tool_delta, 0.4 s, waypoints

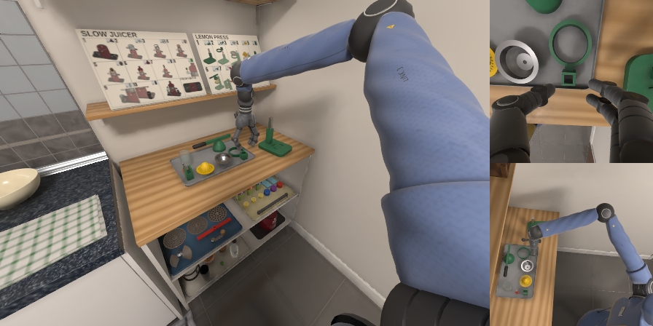R 2 436 781, 0 100 0, 81 0 59, 58, tips 0 -41 176, 15 39 178, -15 39 178. Base. Camera 1382, 0 58 81, 100 0 0

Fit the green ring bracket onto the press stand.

R507495526499500500492t500505500i500496500m500495500 B500500500
